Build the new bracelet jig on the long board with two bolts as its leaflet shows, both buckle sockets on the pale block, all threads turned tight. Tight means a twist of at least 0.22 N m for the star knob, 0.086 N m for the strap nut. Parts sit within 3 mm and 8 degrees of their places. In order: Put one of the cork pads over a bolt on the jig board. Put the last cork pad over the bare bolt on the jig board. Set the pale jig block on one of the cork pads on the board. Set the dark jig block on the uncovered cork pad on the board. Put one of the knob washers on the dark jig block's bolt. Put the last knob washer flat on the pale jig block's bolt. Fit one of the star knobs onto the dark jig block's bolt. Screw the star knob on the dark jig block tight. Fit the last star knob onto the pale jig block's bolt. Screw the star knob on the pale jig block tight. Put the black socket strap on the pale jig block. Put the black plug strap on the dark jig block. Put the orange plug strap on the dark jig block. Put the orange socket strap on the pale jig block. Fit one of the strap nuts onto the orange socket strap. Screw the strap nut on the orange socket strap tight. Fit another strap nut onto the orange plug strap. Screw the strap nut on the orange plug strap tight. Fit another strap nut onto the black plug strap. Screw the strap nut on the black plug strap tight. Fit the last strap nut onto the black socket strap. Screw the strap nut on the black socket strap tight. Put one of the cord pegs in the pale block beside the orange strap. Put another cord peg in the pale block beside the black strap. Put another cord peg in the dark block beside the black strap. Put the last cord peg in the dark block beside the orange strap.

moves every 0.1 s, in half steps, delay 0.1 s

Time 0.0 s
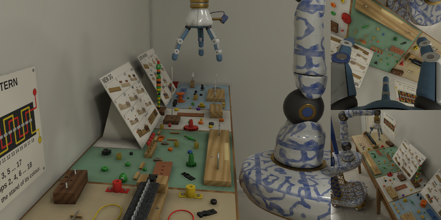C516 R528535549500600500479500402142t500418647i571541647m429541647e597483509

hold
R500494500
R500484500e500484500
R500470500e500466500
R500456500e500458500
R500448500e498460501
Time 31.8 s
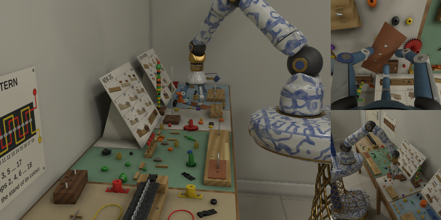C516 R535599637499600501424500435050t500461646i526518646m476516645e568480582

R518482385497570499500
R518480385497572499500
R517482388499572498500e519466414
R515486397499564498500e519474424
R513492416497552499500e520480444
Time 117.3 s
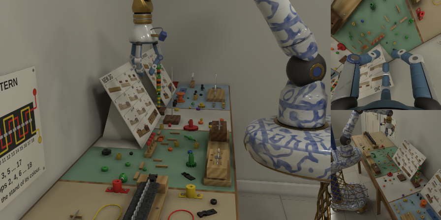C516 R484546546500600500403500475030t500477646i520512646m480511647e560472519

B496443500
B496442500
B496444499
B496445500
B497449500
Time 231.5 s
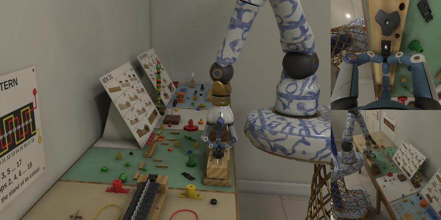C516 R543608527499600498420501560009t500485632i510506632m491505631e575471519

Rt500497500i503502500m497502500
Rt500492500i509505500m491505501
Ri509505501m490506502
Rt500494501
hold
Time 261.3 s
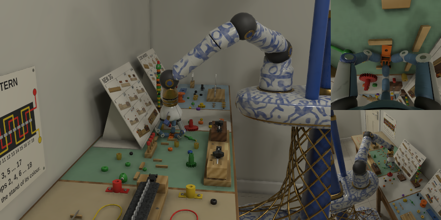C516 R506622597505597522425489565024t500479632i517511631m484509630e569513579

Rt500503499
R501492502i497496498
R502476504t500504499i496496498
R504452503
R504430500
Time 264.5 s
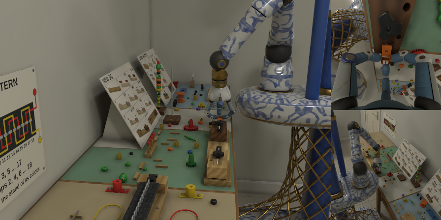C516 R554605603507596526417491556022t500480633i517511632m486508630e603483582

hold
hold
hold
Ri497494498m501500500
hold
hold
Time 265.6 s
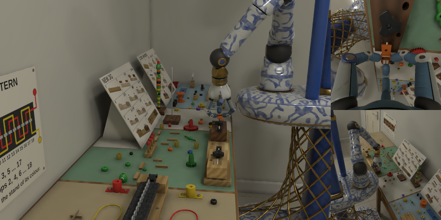C516 R554603603507596526417491556022t500480633i518511633m487508630e604482583

hold
hold
R500498500
hold
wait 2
R501502502508504503500
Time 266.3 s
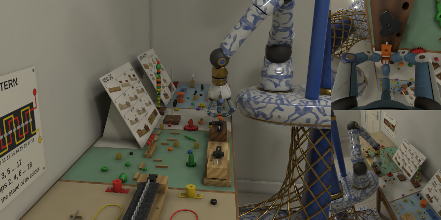C516 R554603603507596526417491556022t500480633i518511633m487508630e604481583

R501504502513506505500
R500508500511504504500
R500510500
R500506500
hold
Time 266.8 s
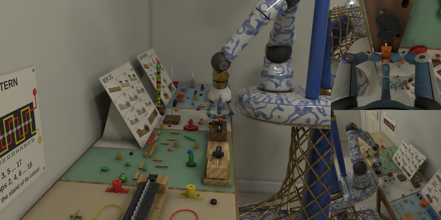C516 R554604603506594533419485557022t500480633i518511633m487508630e606486578

hold
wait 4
R500492500
R500486500
R501490502
hold
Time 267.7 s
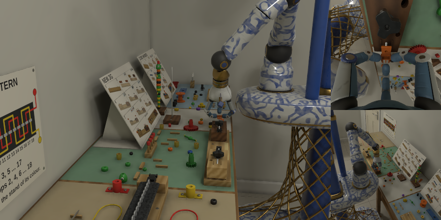C516 R554603603506594532419485557022t500480633i518511633m487508630e607484579

hold
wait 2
Ri495495497
hold
hold
R498500496515502499500
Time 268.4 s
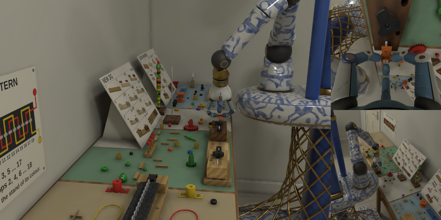C516 R554603603506594533419485557022t500480633i517511633m487508630e607484579

R498502492526502499500
R501506493520502499500
R499510498511502499500
hold
R500502500
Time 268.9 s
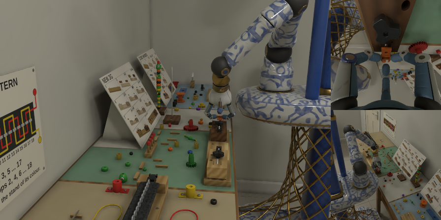C516 R554604602508588546420478556021t500480633i517511633m487508630e609493571

hold
hold
hold
hold
hold
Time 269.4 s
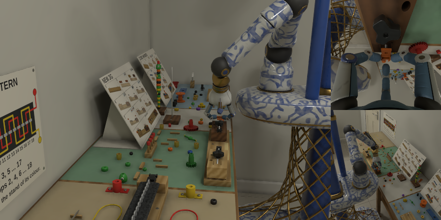C516 R554604603508588546420478556022t500480633i517511633m487508630e609493571

R500492500
R500486500
R500490500
R500496500
hold
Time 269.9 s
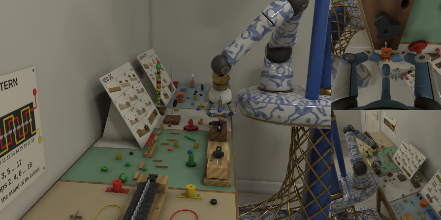C516 R554602602508588546420478556022t500480633i517511633m487508630e610492572

hold
Ri496494496
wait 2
R499504503505498497500
R499508503509496496500
R500510500
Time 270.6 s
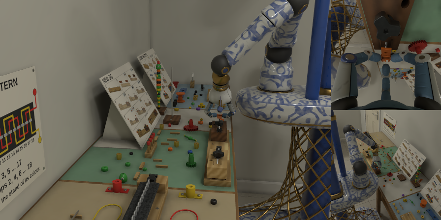C516 R554603603508587548419477554022t500479633i517511633m487508630e609494571

R500510500502498499500
R500506500
hold
hold
hold
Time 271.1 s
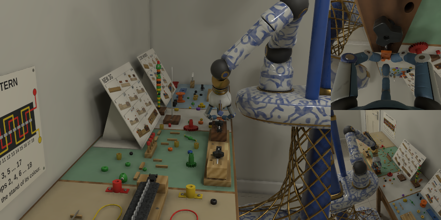C516 R554604603508586550418477553021t500479633i517511633m487508630e609495570

hold
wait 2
R500492500
R500486500
R500488500
Re505506496
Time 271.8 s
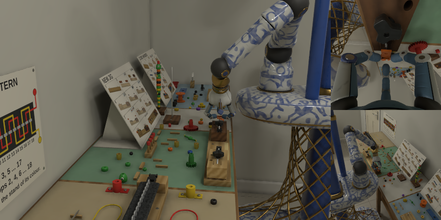C516 R554602603508586550418477553022t500479633i517511633m487508630e610494571

hold
hold
R501500502
hold
hold
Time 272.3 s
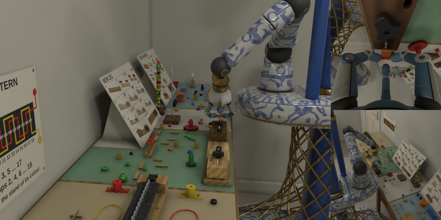C516 R554602603508586550418477553022t500479633i517511633m487508630e610495570

hold
R500488500492500502500
R499476498486500502500
R498474492481502502500
R496476478481502502500
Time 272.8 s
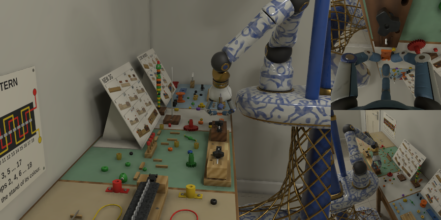C516 R554598602507591541419481556022t500479633i517511633m487508630e611488575

R494482450484502503500
R492488422484502503500
R487496400487504504500
R485500390488504503500
R485502385487504502500e498528477
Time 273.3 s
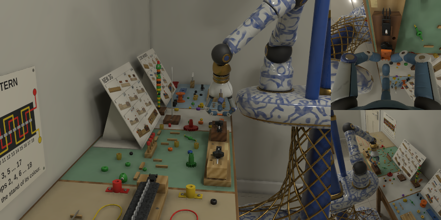C516 R551596579505596529421486560022t500479633i517511633m487508630e612487576

R485504390487504502500e495532476
R487512404488504503500e491532477
R489524421490502503500e489534477
R490536438i497494497
R492546451
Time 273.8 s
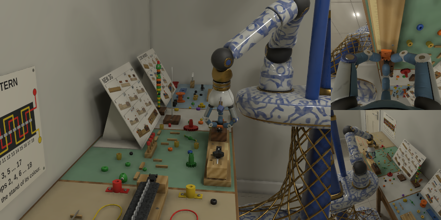C516 R547601554504598521423489563022t500479633i517511633m487508630e609497568

R494552459
R495550467
R495544476
R498536486
R497524495
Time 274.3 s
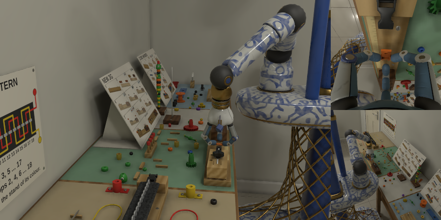C516 R546613546504598521423489563022t500479633i517511633m487508630e605508563

R499516498
R501514502
R501512502
R500508500498502501500
R500508500
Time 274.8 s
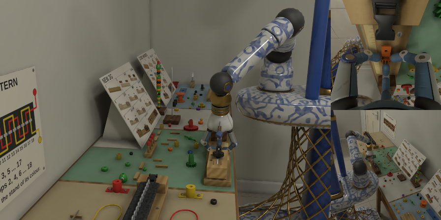C516 R546617546504598520423490563022t500479633i517511633m487508630e604510563

hold
hold
hold
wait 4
R500486500
R501468502
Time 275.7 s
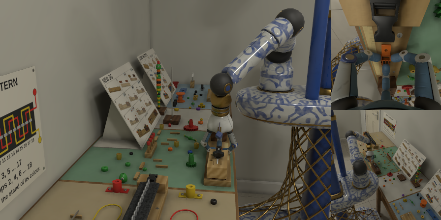C516 R546616546503598520423490563022t500479633i517511633m487508630e604509563

R501450506
R502442519
R504448554502498499500e517452523
R506456588502496499500e519444531
R511462601e515438537
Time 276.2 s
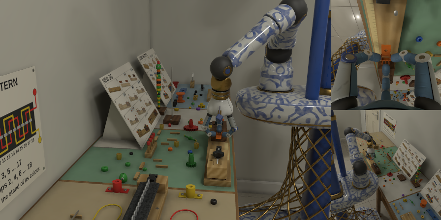C516 R547603557503598520422490562022t500479633i517511633m487508630e608496569

R510466604500498500500e511440541
R511474606502496499500
R516482608502496499500
R518490607502496499500
R519494604
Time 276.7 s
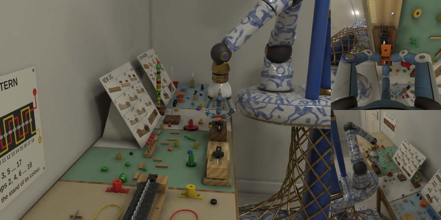C516 R551597586503598519420491560022t500479633i517511633m487508630e609481582

R517500592503498501500
R515504573503498501500
R507512543e493498503
R502520514e491512486
R501514502
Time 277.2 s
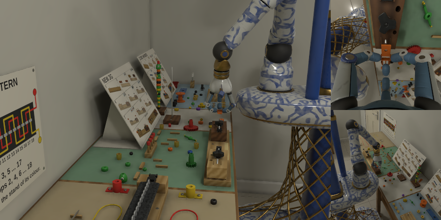C516 R554599602502598520420490559022t500479633i517511633m487508630e607477587

R501504502
hold
hold
hold
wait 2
R500508500505500497500
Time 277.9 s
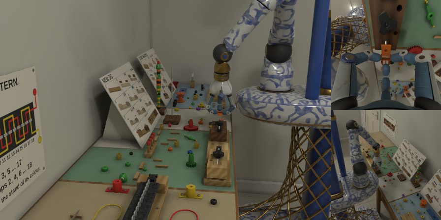C516 R554600602502598520420490559022t500479633i517511633m487508630e607477586

R500516500512500497500
R499516498
R499512498502500499500
R500510500
R500510500
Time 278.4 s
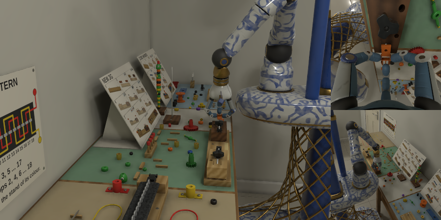C516 R554604602504597525420488558022t500479633i517511633m487508630e606482581

hold
hold
hold
hold
hold
hold
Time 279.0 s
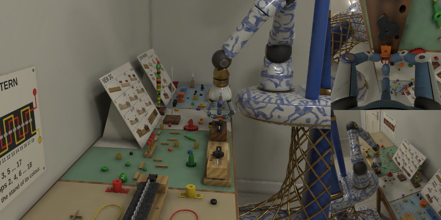C516 R554604602504597525420488558022t500479633i517511633m487508630e605482581

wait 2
R500498500502500499500
R499496498506500499500
R499496498513500498500
R501496497515500499500
R501496497515500499500
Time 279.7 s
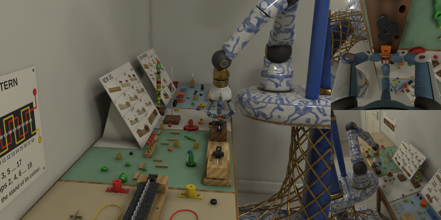C516 R554604602505595531420485557022t500479633i517511633m487508630e608486577

hold
hold
R498500501
hold
hold
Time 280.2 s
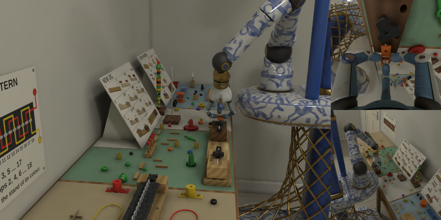C516 R554603602505593536419482557022t500479633i517511633m487508630e609488576

hold
hold
R500504500
R502506499
hold
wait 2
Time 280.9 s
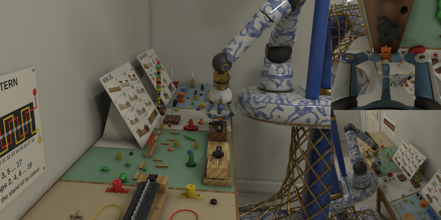C516 R554604601505593536419482557022t500479633i517511633m487508630e609488575

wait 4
R500498500
R500496500502500499500
R500496500507500497500
R499496503512500497500
R498498501514500498500
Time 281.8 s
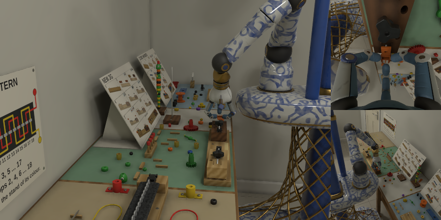C516 R554603602506592540419481556022t500479633i517511633m487508630e609490574

R500498500514500498500
hold
hold
hold
hold
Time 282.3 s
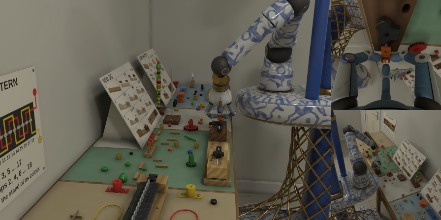C516 R554603602508588546419478554022t500479633i517511633m487508630e610493571

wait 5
R499500498
R499502498
R498504501
hold
R500502500
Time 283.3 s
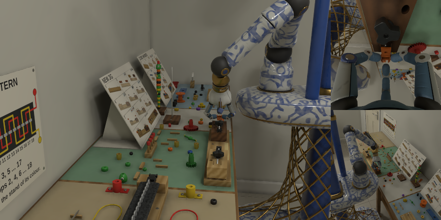C516 R554603602508588546419478554022t500479633i517511633m487508630e610493571

hold
hold
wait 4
R501500502
hold
hold
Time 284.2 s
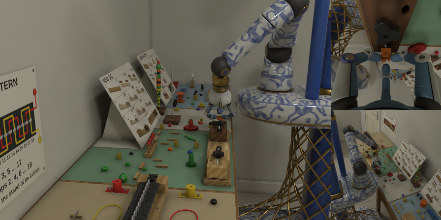C516 R554604602507588546419478554022t500479633i517511633m487508630e610493571

hold
hold
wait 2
R503500501
hold
hold
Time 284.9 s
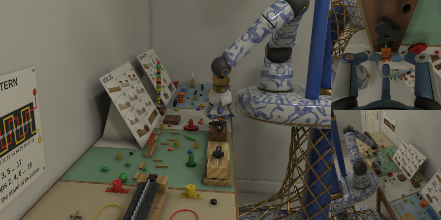C516 R554604602507588546419478554022t500479633i517511633m487508630e610493571

hold
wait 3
R498502501
hold
R501502502
hold
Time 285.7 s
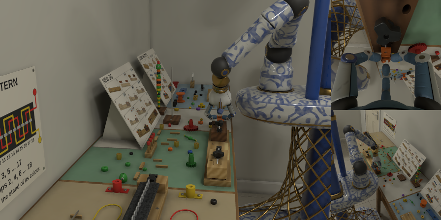C516 R554604602507588546419478554022t500479633i517511633m487508630e610494571

R500500500
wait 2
R500504500
R500508500
R501510502
R501510502
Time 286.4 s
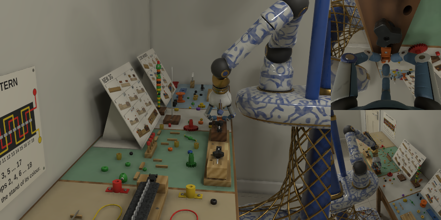C516 R554605602508588546419478554022t500479633i517511633m487508630e609495570

R501508502
R500506500
R501504502
hold
hold
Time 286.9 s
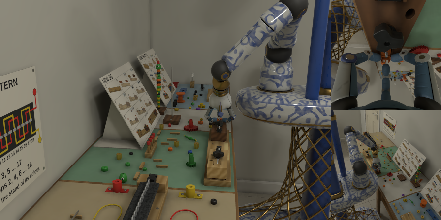C516 R554607602507588546419478554022t500479633i517511632m487508630e608495570

hold
Rt500504497i498495498
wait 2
Rt500502499i499497499
Rt500500501i500500501
Rt500499500i501500500m499501500
Rt500498500i502501500m498501500
Rt500497500i503501500m497502500
Rt500496500i503502500m497502500
Rt500494501i506503501m494503501
Rt500494501i507503501m494503502
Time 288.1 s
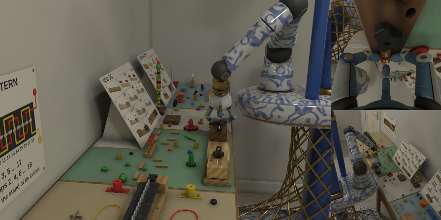C516 R554607602507588546419478554027t500477632i519512632m484510630e608495570

Rt500495501
Rt500496501i506502502m497502501
hold
Ri505501502
hold
Rt500498502i505501503
hold
R497496499t500501501i501500501m501499500
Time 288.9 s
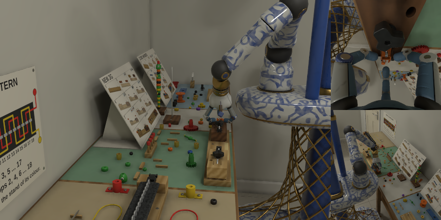C516 R554607602507588546419478555037t500473632i523514632m478513632e609495570

R498486501t500503499i498498499m504497498
R501476502492500502500t500507497i493496496m507496496
R501470502479500503500t500501500i499499500m499501501e505450538
R499468503470500503500
R500470504463500507500
